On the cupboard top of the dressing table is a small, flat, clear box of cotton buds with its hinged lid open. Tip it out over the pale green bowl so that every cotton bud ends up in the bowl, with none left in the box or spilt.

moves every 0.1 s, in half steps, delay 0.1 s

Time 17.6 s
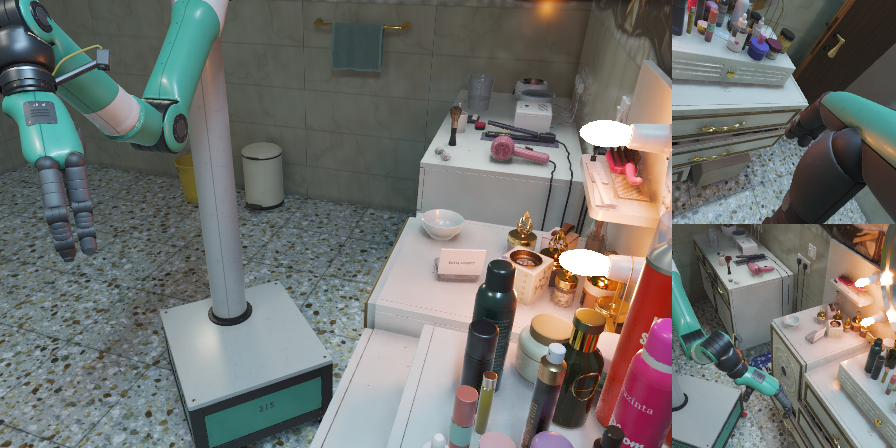C529 R412582406500600500543500410119t521486652i530630654m506630655

hold
R509500504t500504501i500495501m500495500
R522502510500498500500
R545502517502494499500t500504501i500494501m500495500
R570504525502490499500t500506500i500495500m500495500
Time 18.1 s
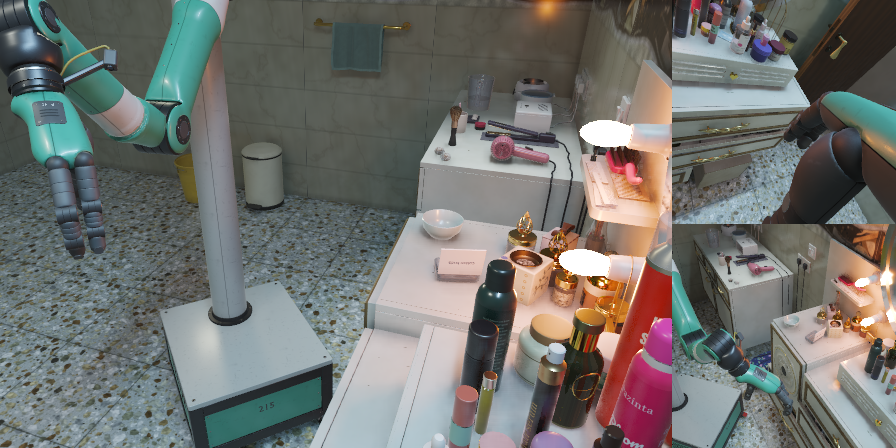C529 R417582408500600501545501411114t521490653i530624655m506625654

R589506534502488499500t500504500i500498500m500499500
R596508538502488499500t500510502i500496501m500497500
R596506536502488499500t500501500i500499500
R596508536505488497500t500508501i500495500m500497500
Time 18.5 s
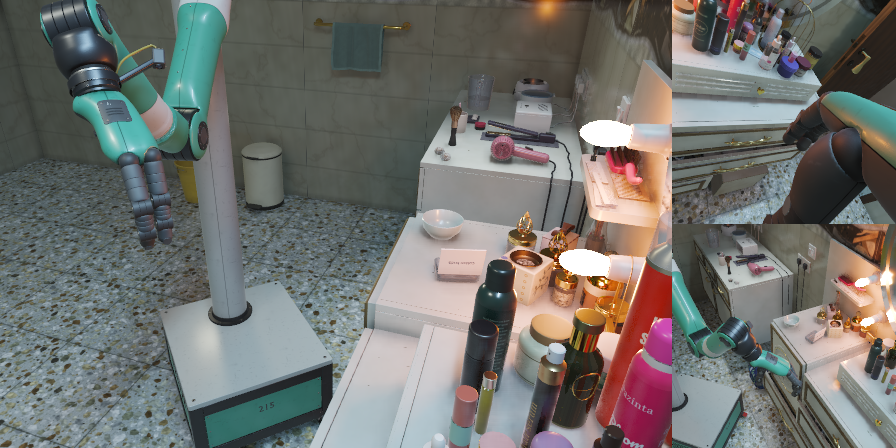C529 R438584416501600502552501415102t522499654i530619655m506622654

R596508536505486497500t500515501i500491501m500495500
R596508536503486497500t500497499i500502499m500499500
R596508538503486497500i500505499m500501500
R596510538505486497500
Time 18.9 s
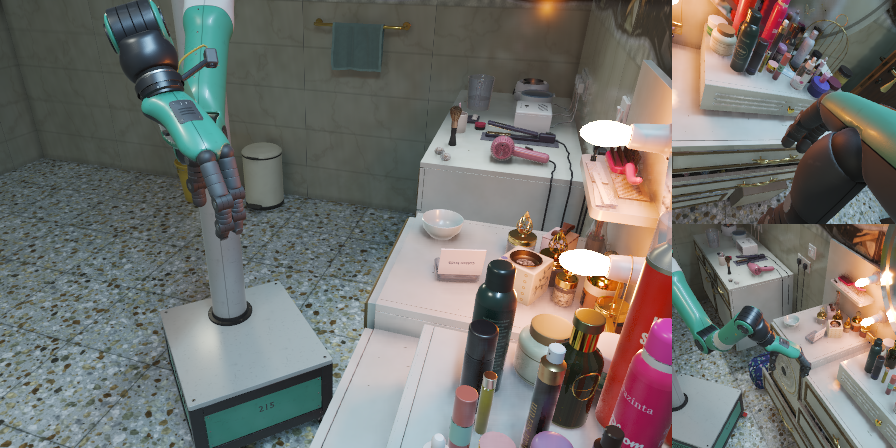C529 R456585423502600504560502420094t522503654i530616655m506619654

R596510538505486497500
R596510538503484497500
R594512537503484497500
R594512535505484497500
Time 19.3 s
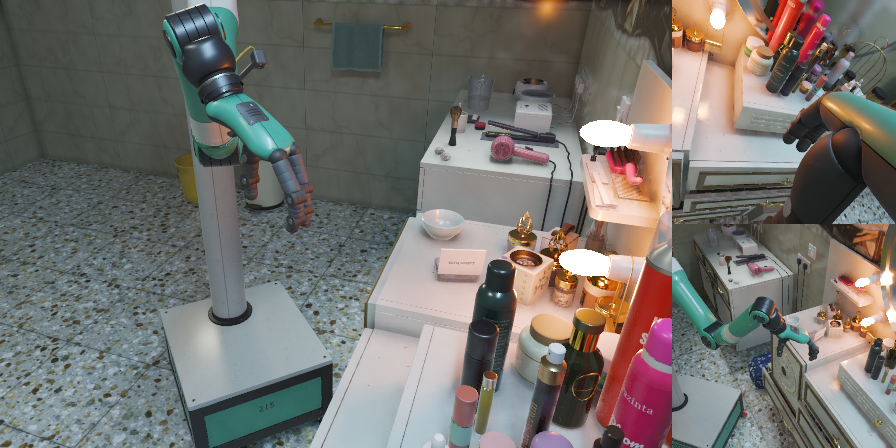C529 R480588432503600508570504428103t521496653i530620655m506620654

R594512535505484495500
R596514538503484495500
R596516538503482497500
R594516537505482497500
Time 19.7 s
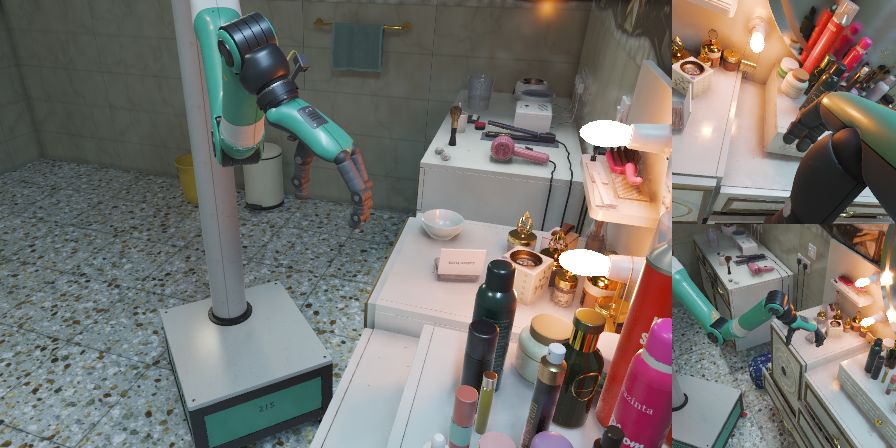C529 R502591441503599511579504438104t521496653i530620655m506620654

R594516537505482495500
R594518537503480495500
R594520537503478495500
R592522537505478495500
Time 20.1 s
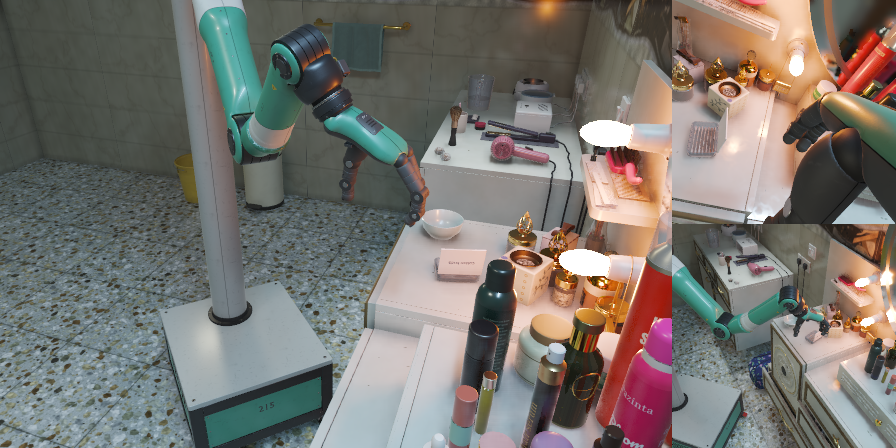C529 R520595448504599514586504449104t521496653i530620655m506620654

R591526539505476495500
R591530539505476495500
R590534536505472495500
R586536535506470493500
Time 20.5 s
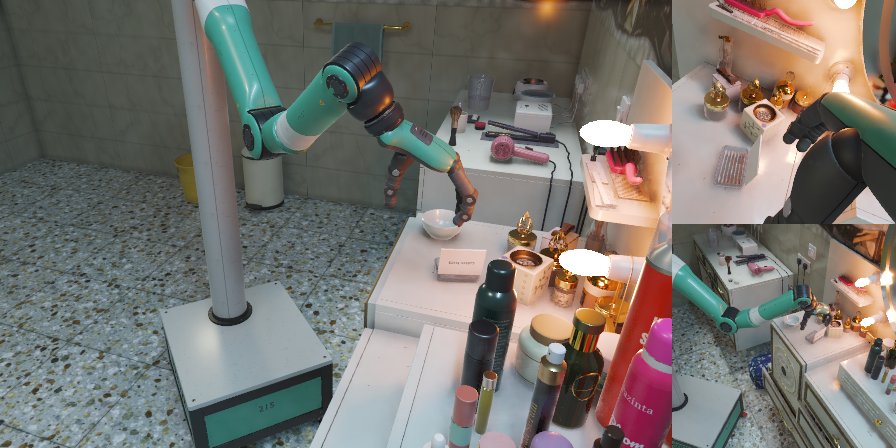C529 R543602458503598520595504470104t521496653i530620655m506620654

R574538532506470493500
R559536527506472493500
R541528518505478495500
R520518509503486497500
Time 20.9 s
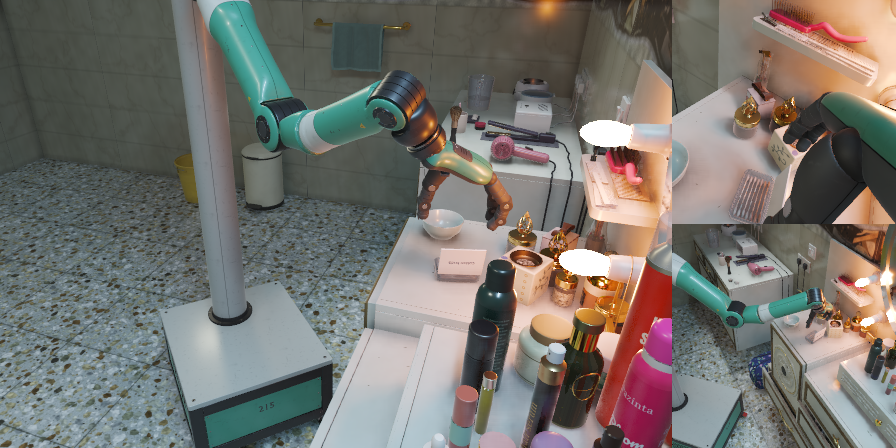C529 R557610464501597525600502490104t521496653i530620655m506620654

R510510502501494496500
hold
hold
hold
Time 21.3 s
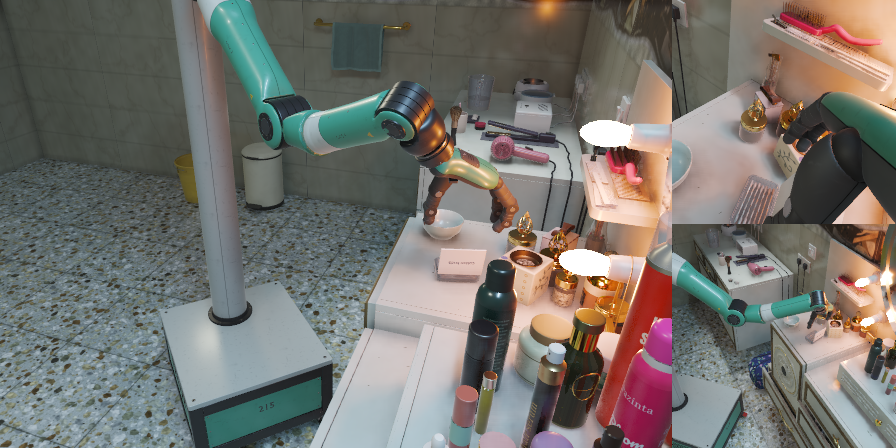C529 R558611464502597526600500493104t521496653i530620655m506620654

hold
R501514504
R502534509
R503558515
R504574519
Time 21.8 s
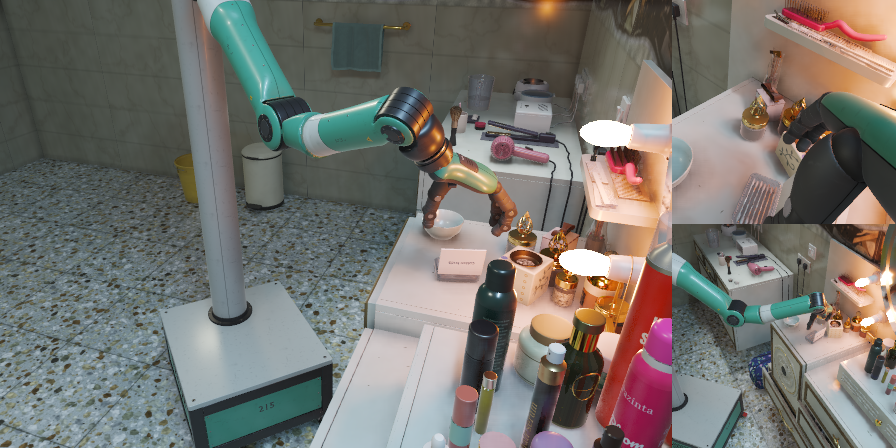C529 R558614465502597526600500493104t521496653i530620655m506620654

R503580521
R504576519
R503564515
R501548513
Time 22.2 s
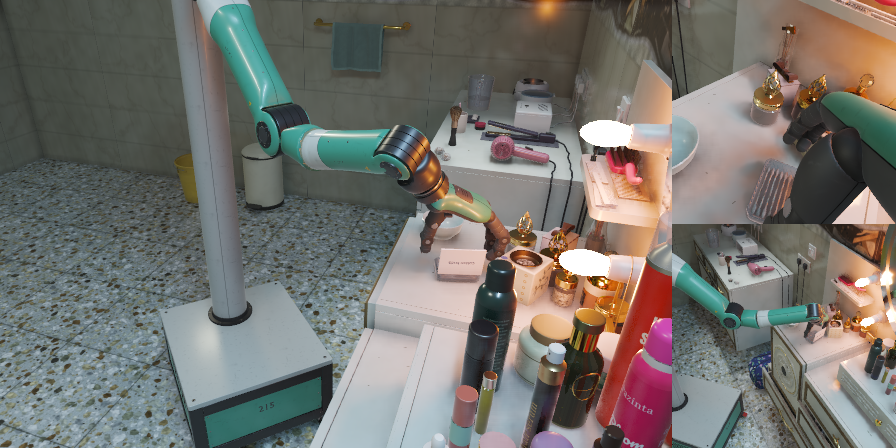C529 R559631470502597526600500493104t521496653i530620655m506620654

R500532508
R501518504
R499508504
R500502502
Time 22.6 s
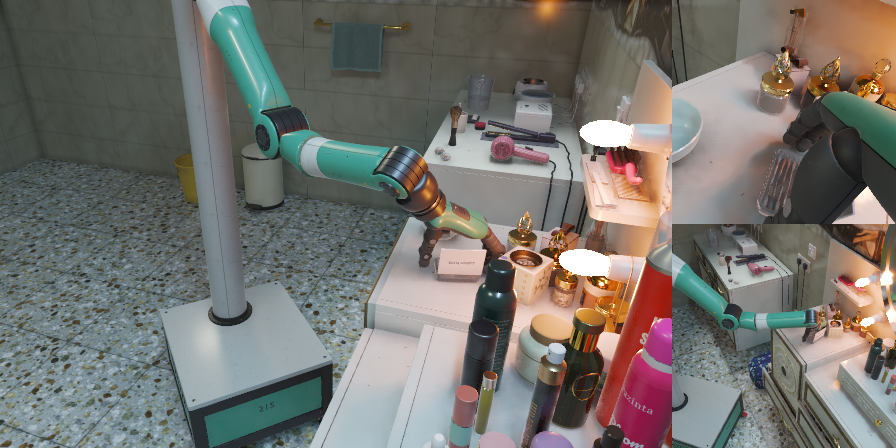C529 R559639472502597526600500493104t521496653i530620655m506620654

hold
hold
Rt500504500i500497500m500497500
Rt500509500i500491500m500492500
Rt500513500i500488500m500488500
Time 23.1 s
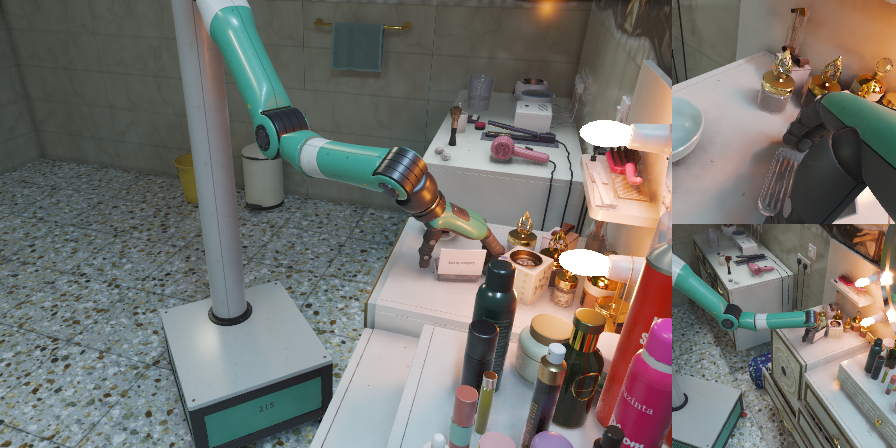C529 R559639472502597526600500493096t522501653i530616655m506617654

Rt500512500i500488500m500488500
Rt500512500i500488500m500488500
Rt500502500i500499500m500501500
Rt500507500i500498500m500501499
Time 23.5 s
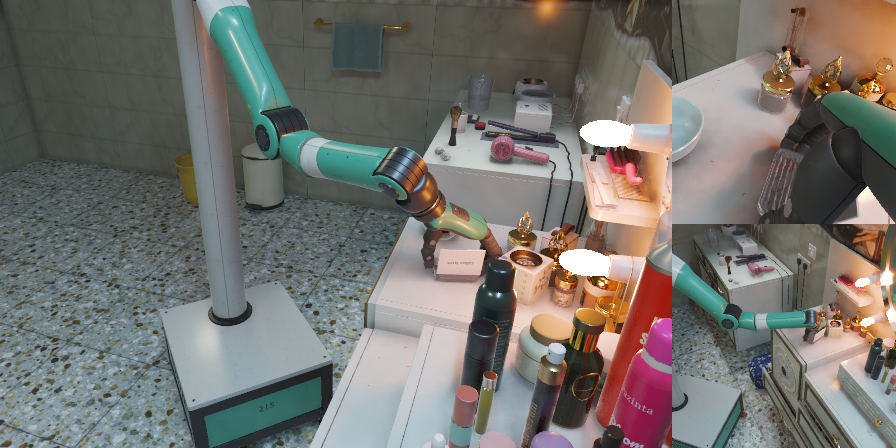C529 R559639472502597526600500493081t522506653i530607655m506608655

Rt500513500i500495500m500500499
R500498500i500493500m500497500
R499486504t501513500i500490500m500494500
R500472508496500501500
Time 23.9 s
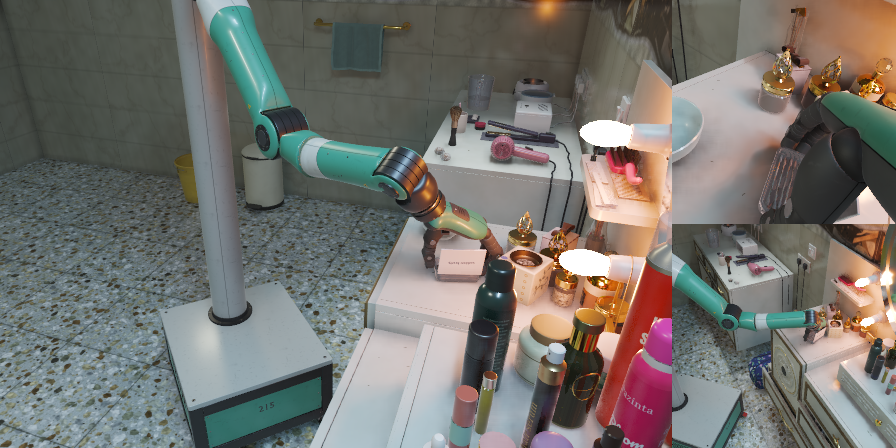C529 R559638472502597526600500493080t521509653i530608654m506609654

R500464518483502502500
R501462529473504502500
R499466539467504502500
R499474545466504504500
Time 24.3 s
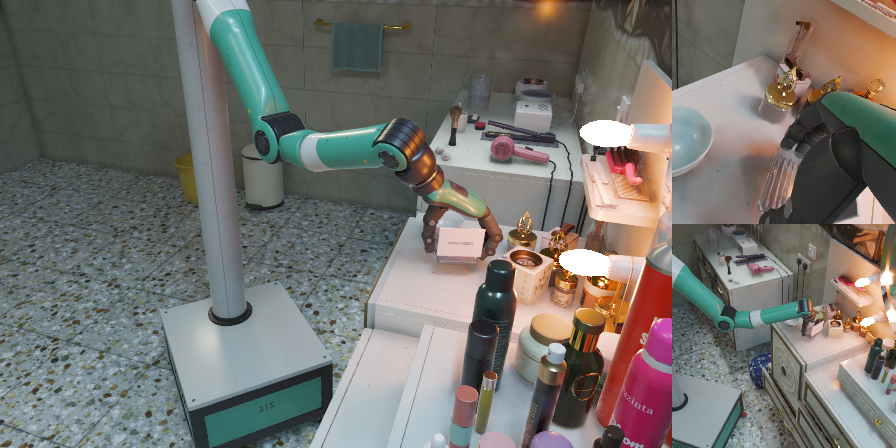C529 R559631477501600508600499490079t522508653i530608654m506609654

R500480549466504506500
R500482551466506506500
R499486553466506504500
R499492553466504504500
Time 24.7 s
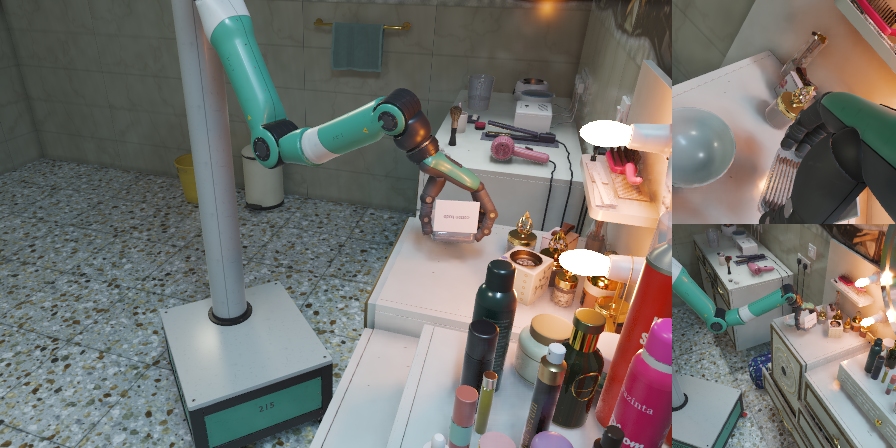C529 R559627486498599484599500486079t522508653i530608654m506609654

R499496553464504506500
R499498553466504506500
R500500549466506506500
R501502546465506508500
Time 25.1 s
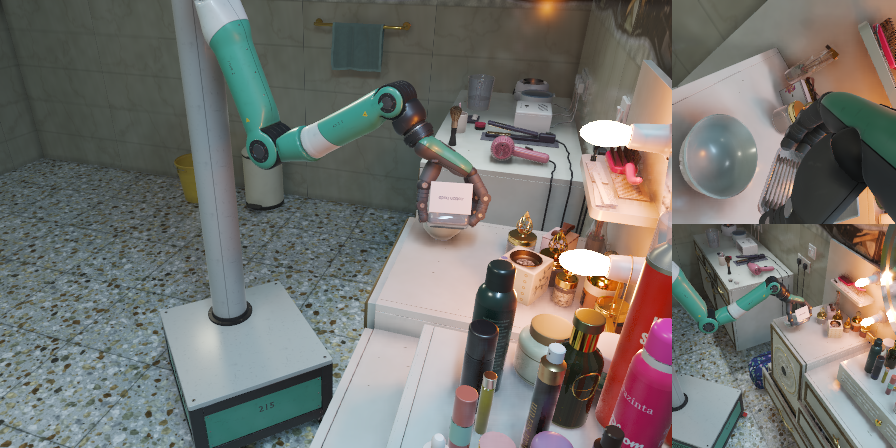C529 R558626496493591459599500483079t522508653i530608654m506609654

R502504544465504508500
R501504537468504507500
R500504527476504505500
R501504515485502504500
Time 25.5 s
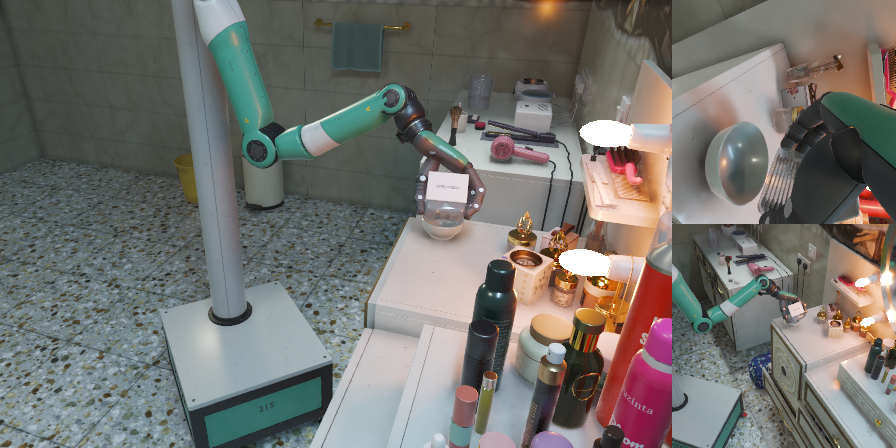C529 R558626505486576437598500479079t522508653i530608654m506609654

R501502506491500502500
hold
R500500500
hold
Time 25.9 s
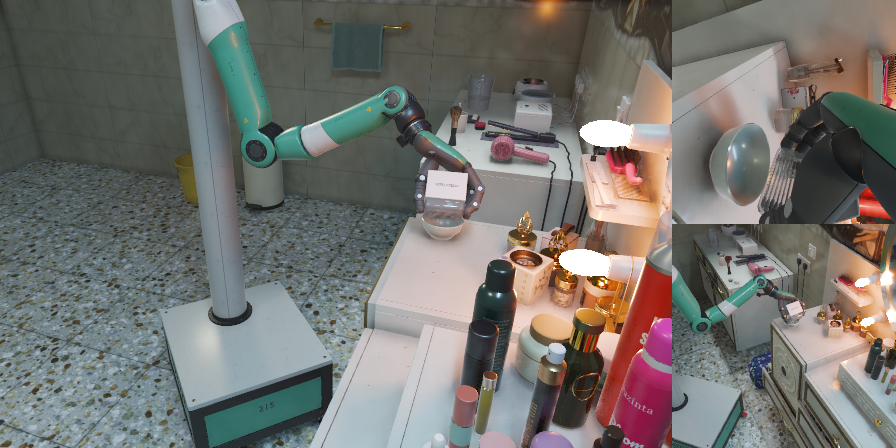C529 R558626505486574434598500478079t522508653i530608654m506609654

hold
R499502504493502502500
R500504508486502505500
R501506513478502505500
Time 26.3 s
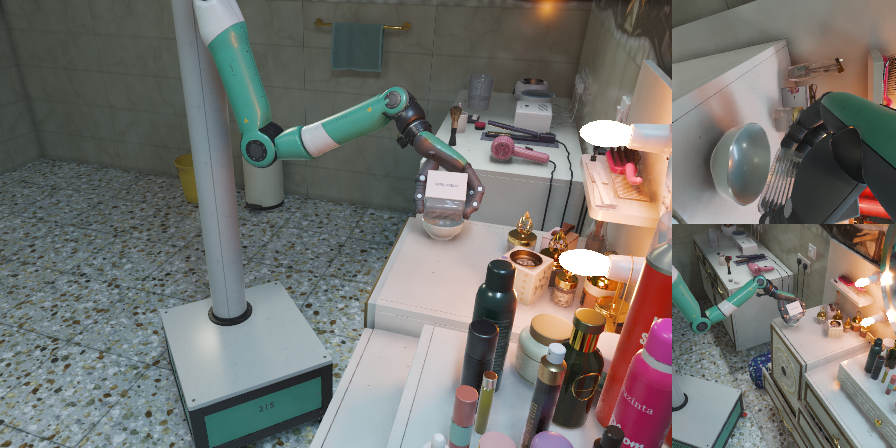C529 R558626506484570430597500478079t522508653i530608654m506609654

R503508515471502507500
R503508513467500508500
R502508511465500510500
R502508509467500508500
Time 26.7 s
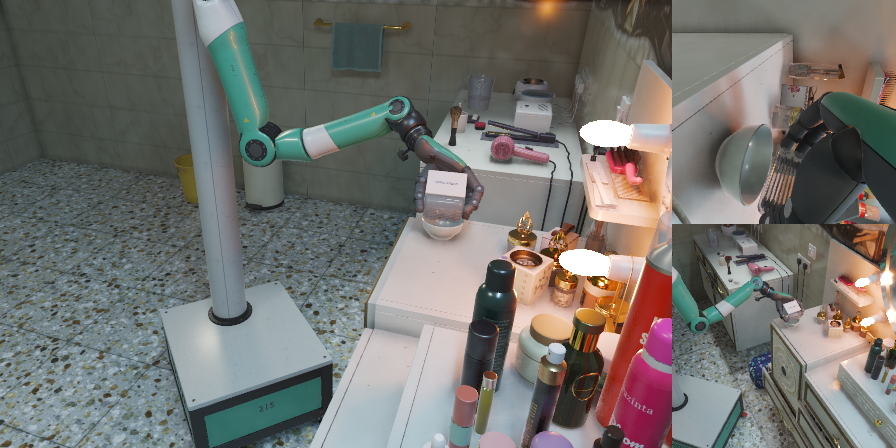C529 R559627508479550416597501476079t522508653i530608654m506609654

R502508507471500507500
R501506504476500506500
R499504504481500504500
R501504504485498503500
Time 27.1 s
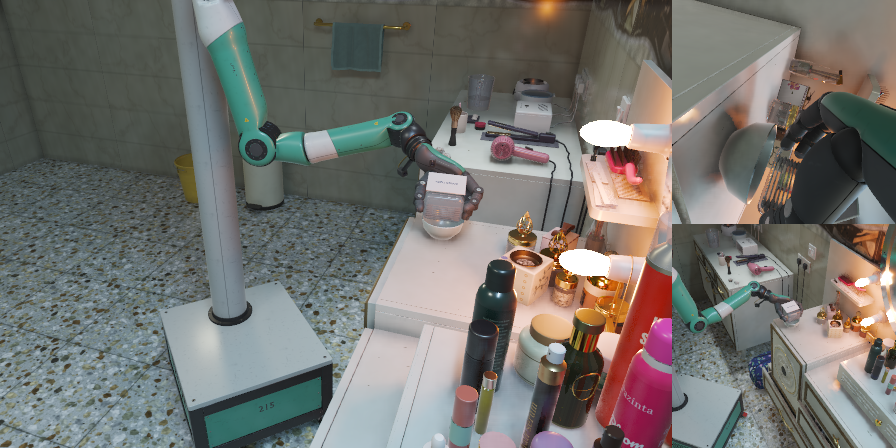C529 R559627509477533408597501476079t522508653i530608654m506609654

R501504504486498505500
R500502502486500505500
R500502502487500503500
R501502502487500503500
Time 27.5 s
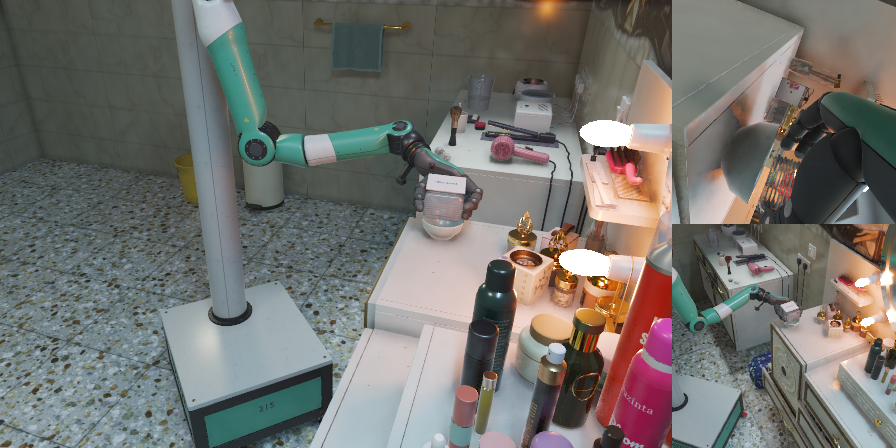C529 R559628509477523406597501476079t522508653i530608654m506609654

R501504502487500503500
R501502502487500503500
R500502502489500503500
R500500502491500502500
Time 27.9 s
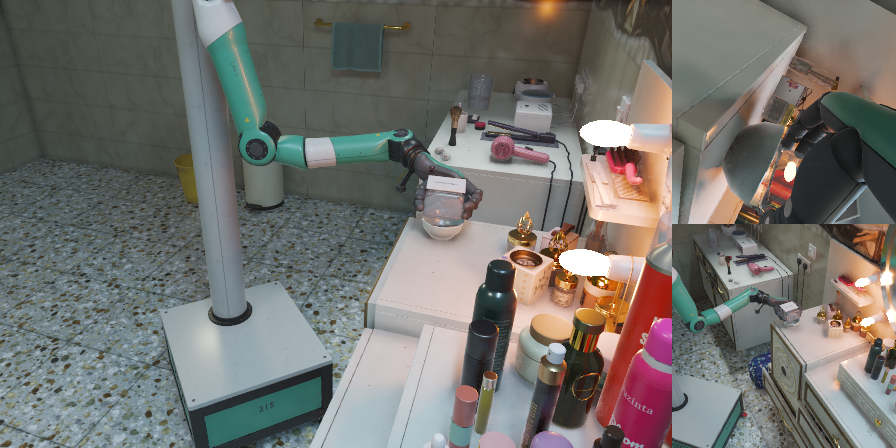C529 R559628510476513404597501476079t522508653i530608654m506609654

R500500502493500502500
R500500502496500501500
R500500500
hold
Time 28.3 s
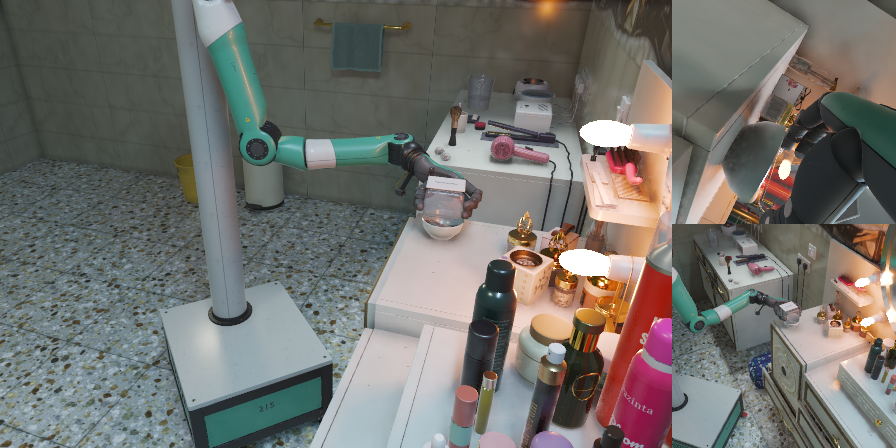C529 R559628510476509403597501476079t522508653i530608654m506609654

hold
hold
hold
hold
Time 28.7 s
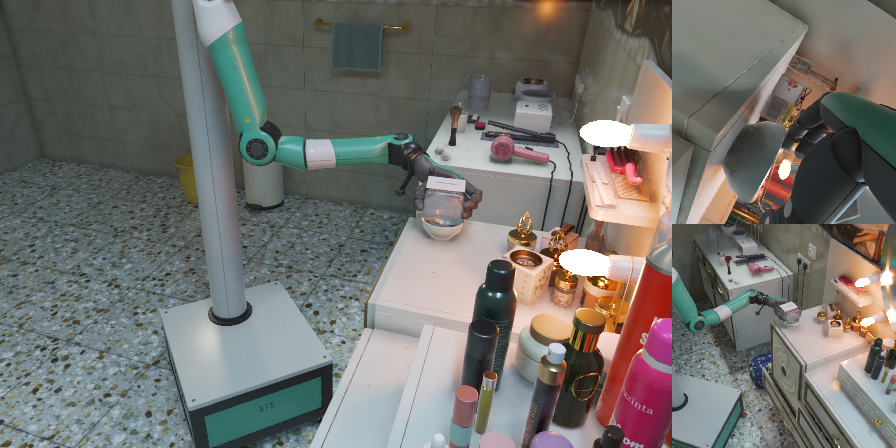C529 R559628510476509403597501476079t522508653i530608654m506609654

R500498498506500499500
R501496496513498497500
R500492492524498494500
R497490487532498493500
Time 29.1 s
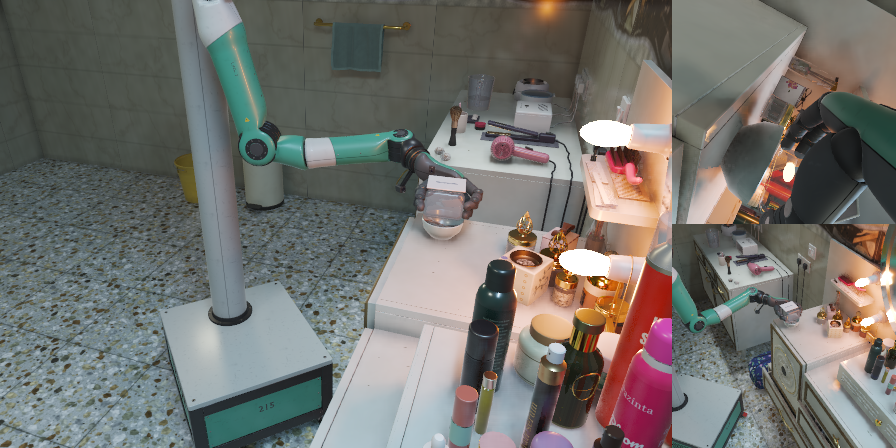C529 R559628510477516404597501477079t522508653i530608654m506609654

R498488483535496492500
R499488479535496492500
R500488475535498492500
R500490473535498492500
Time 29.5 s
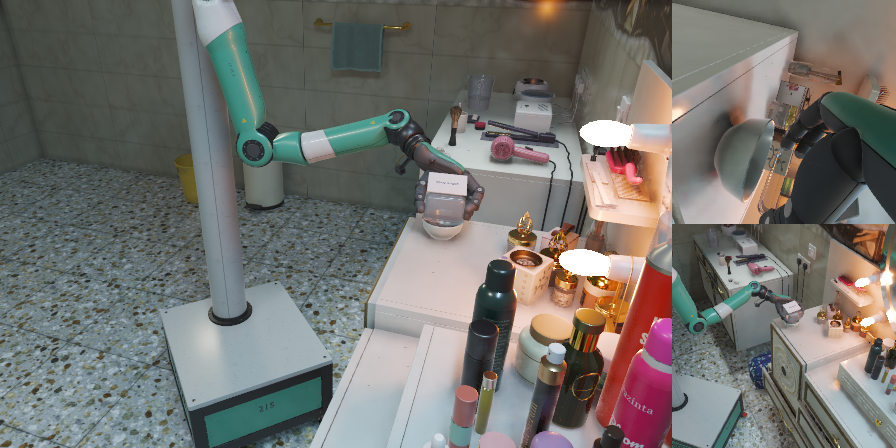C529 R559627506481542411598501480079t522508653i530608654m506609654

R499492471537496492500
R499492469537496492500
R500492465535496492500
R499496463536498494500
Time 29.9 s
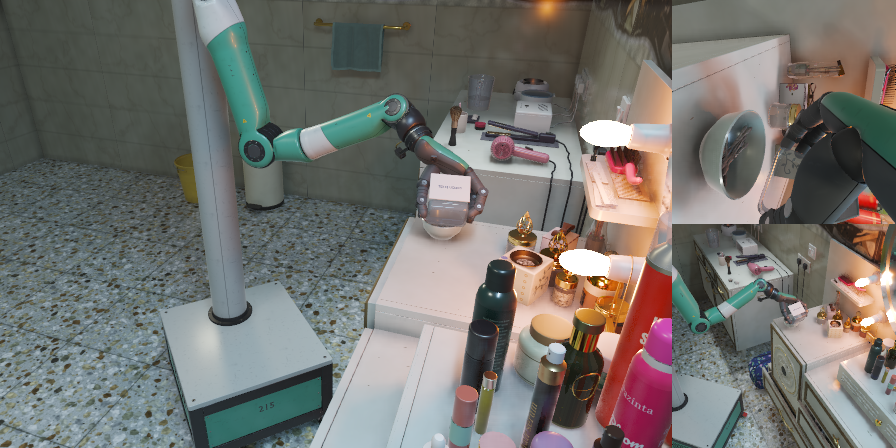C529 R559626500487566426599501483079t522508653i530608654m506609654

R499498463536498494500
R501496461537496492500
R499498461536496494500
R497502460536498494500
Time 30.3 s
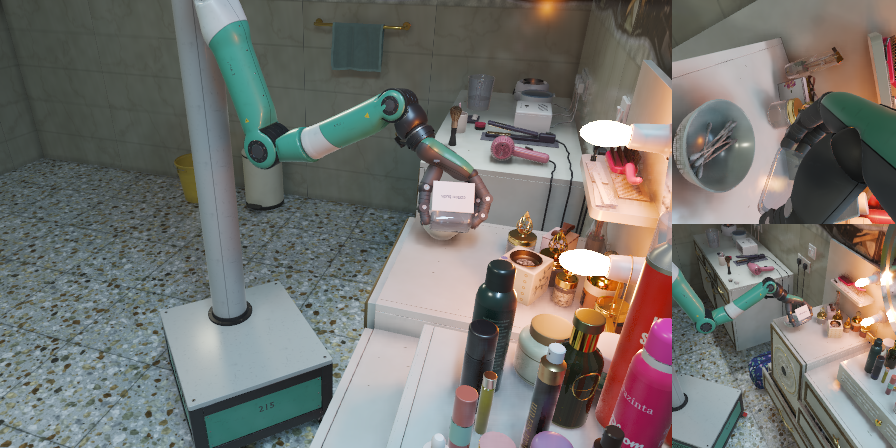C529 R559626492492584446599501486079t522508653i530608654m506608654

R499504461536498494500
R500504459536498494500
R500506459536496496500
R499508461536496496500
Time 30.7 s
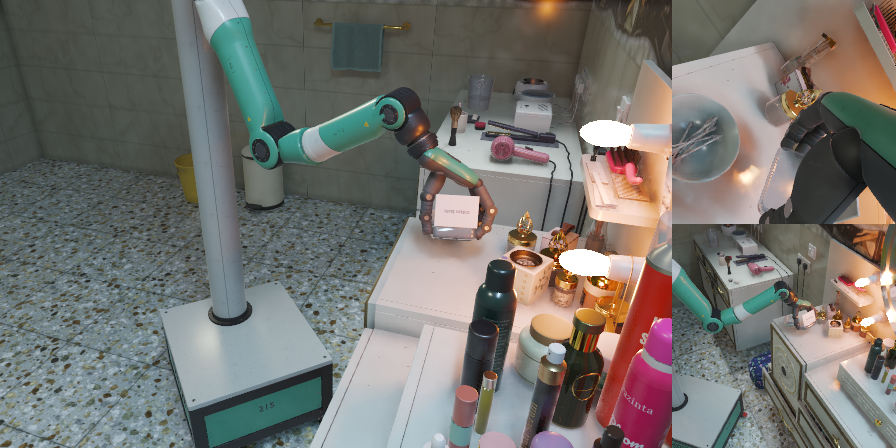C529 R559628484496597475599501489079t522508653i530608654m506609654

R499510463536498494500
R499512463536498494500
R500516465536496496500
R500518467536496496500
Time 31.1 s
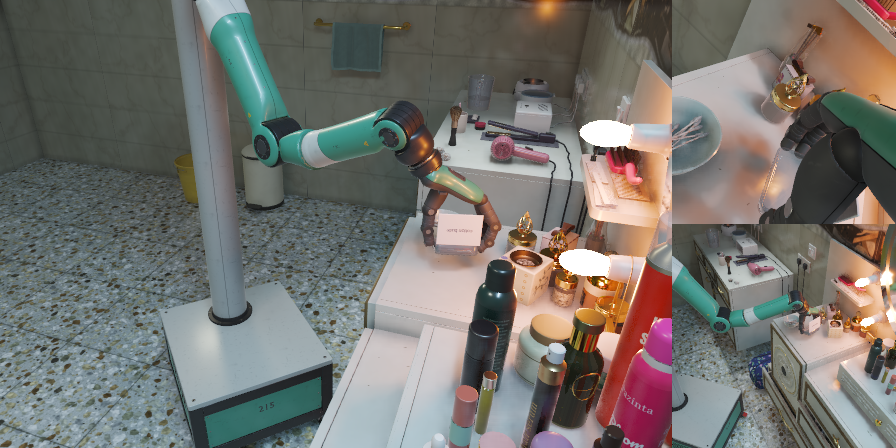C529 R559631477500600499600500491079t522508653i530608654m506608654

R499522471533498498500
R500524475530498497500
R500524484519500496500
R498522489511500498500
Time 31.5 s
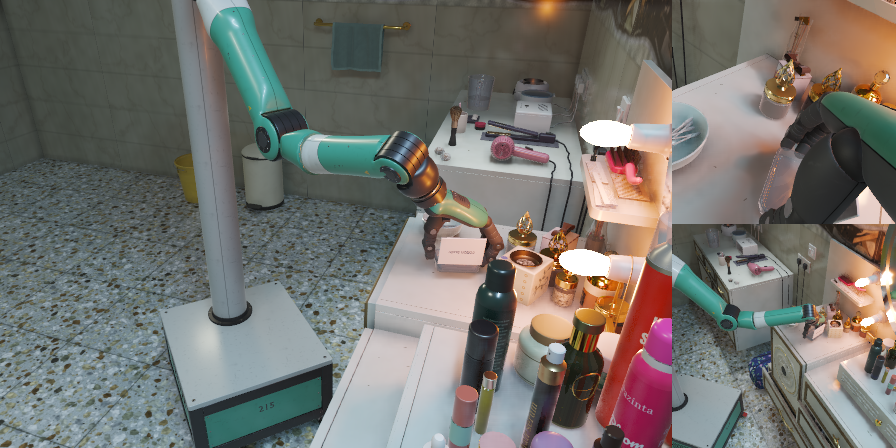C529 R559636472502597524600500494079t522508653i530608654m506608654

R499518494
R500512498
R500508500
hold
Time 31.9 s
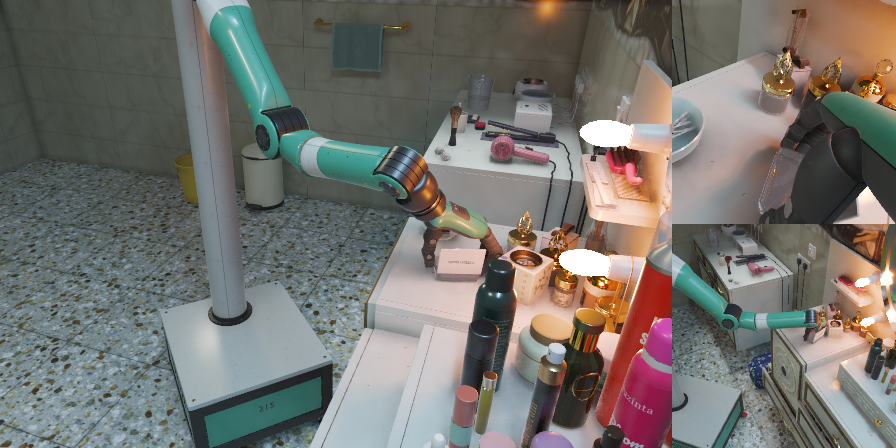C529 R559639472502597526600500494079t522508653i530608654m506608654

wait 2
Rt500507500i500496500m500498500
Rt501500500i500499500m500499500
Rt500499500i500501500m500501500
Rt500499500i500502500m500502500
Rt500499500i500503500m500503500
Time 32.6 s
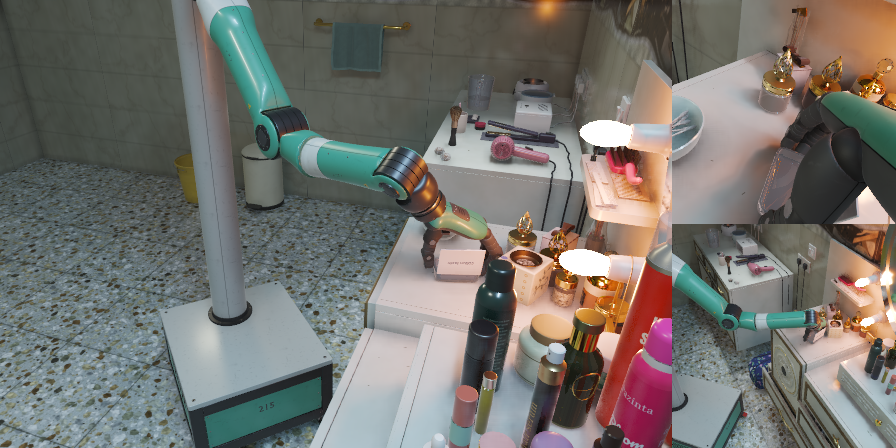C529 R559639472502597526600500494084t522506653i530610654m506610654

Rt500498500i500503500m500503500
Rt500492500i500508500m500508500
Rm500506500
hold
Rt499498500
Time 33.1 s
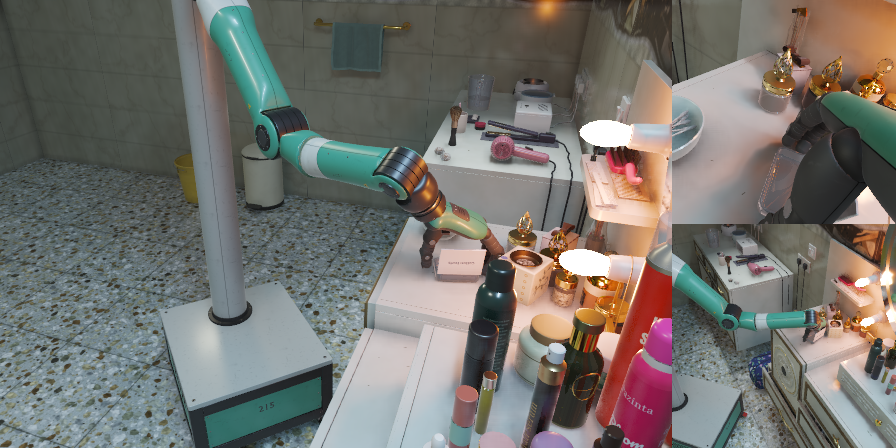C529 R559639472502597526600500494098t522499653i530617655m506617654

R500492500
R499482496
R498464491
R497442487
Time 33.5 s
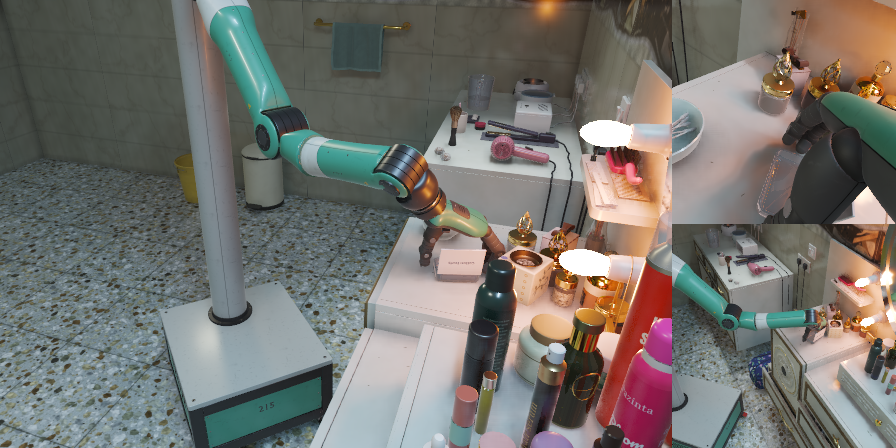C529 R559637471502597526600500494099t521498653i530618654m506617654

R496424485
R493418486
R490420489
R485422494
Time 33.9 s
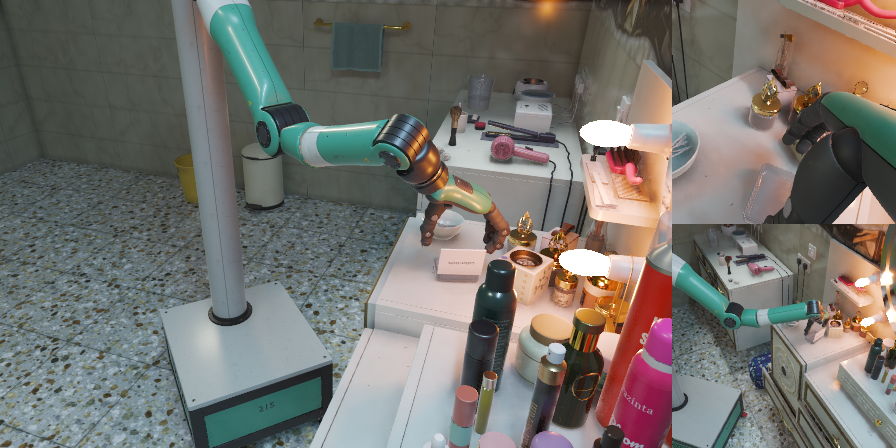C529 R558620468502597525600500494099t521498653i530618654m506617654

R485436501
R488458505
R493478504
hold
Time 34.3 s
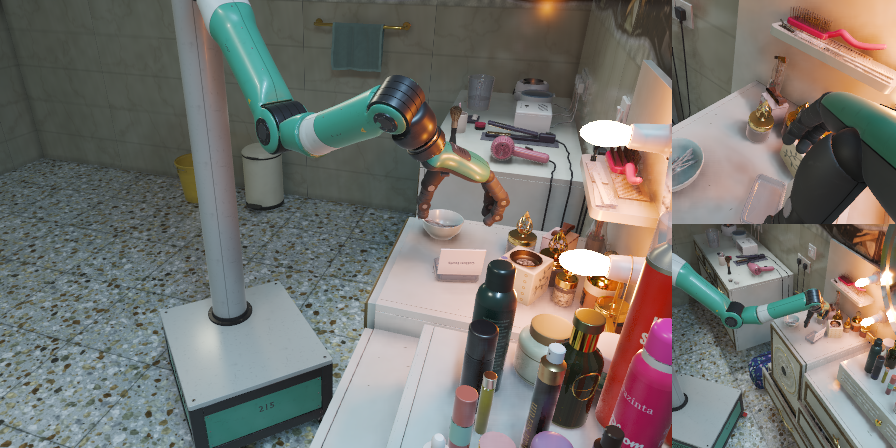C529 R555609468502597525600500494100t521498653i530618654m506617654

hold
R500500500
hold
hold
